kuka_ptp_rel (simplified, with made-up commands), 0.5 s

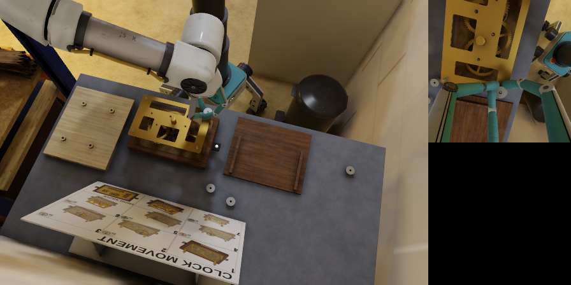R joints 27 92 -53 119 -102 68 115, 302 -409 85, -1 -1 -100, -8 100 -1, 9, tips 0 -7 196, 8 7 198, -7 -13 194. Torso joints 517. Base. Camera 574 -717 872, -23 30 -93, 79 61 0

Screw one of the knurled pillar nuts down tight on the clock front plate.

PTP_REL {A1 -0.09, A2 0.23, A3 -0.10, A4 0.01, A5 0.10, A6 -0.31, A7 -0.13}
GRIP(3.6)
SET_thumb({thumb_x 0.0, thumb_y -19.6, thumb_z 7.4})
SET_index({index_x 29.3, index_y 12.8, index_z 13.5})
SET_middle({middle_x -26.5, middle_y -0.9, middle_z 8.5})
